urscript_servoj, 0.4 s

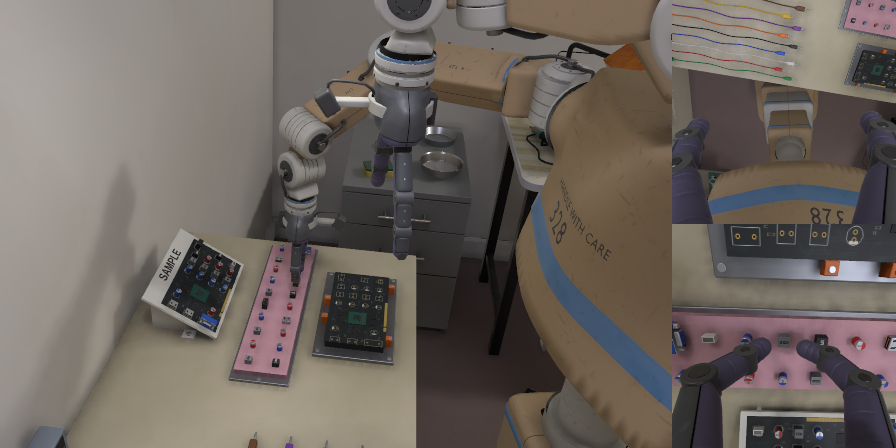R joints 90 46 -125 75 -55 8 44, 410 -436 51, 0 0 -100, 22 98 0, 21, tips 0 -19 146, 0 19 146. L joints 158 -15 -133 75 -31 77 -72, 347 8 470, 0 0 -100, 0 -100 0, 126, tips 0 75 146, 0 -74 147. Torso joints 572. Base. Camera 493 626 848, -12 -83 -54, -99 11 6
servoj([1.5681, 0.8043, -2.1835, 1.3122, -0.9641, 0.1406, 0.7718]) # right
rq_move(212) # right
set_thumb([0.000, -0.019, 0.146]) # right
set_index([0.000, 0.019, 0.146]) # right
servoj([2.7565, -0.2687, -2.3223, 1.3039, -0.5395, 1.3468, -1.2528]) # left
rq_move(0) # left
set_thumb([0.000, 0.075, 0.146]) # left
set_index([0.000, -0.074, 0.147]) # left
set_torso([0.572])
set_base([0.000, 0.000, 0.0000])

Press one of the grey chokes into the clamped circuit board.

servoj([1.5578, 0.7984, -2.1843, 1.2948, -0.9556, 0.1432, 0.7658]) # right
set_index([0.000, 0.019, 0.147]) # right
